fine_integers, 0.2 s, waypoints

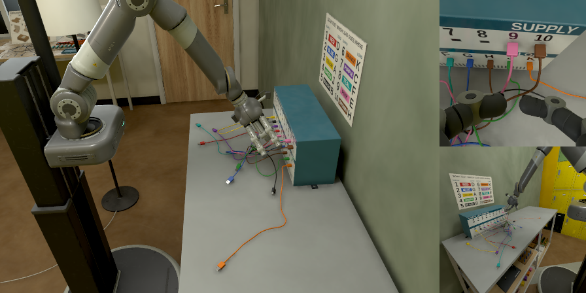R 698 96 189, 57 -3 -82, -1 -100 3, 13, tips 0 -19 158, 30 124 157, 0 17 160, -30 125 157. Base. Camera 510 -1015 893, 0 83 -55, 100 -4 -5
69814,9640,18885,29670,70,9224,1272,0,-1878,15750,3034,12445,15700,0,1724,16011,-3034,12508,15667,0,0,0

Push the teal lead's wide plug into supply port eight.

69038,10270,20166,30050,881,8474,1234,0,-1907,15763,3034,12430,15733,0,1738,16030,-3034,12507,15682,4,0,-2
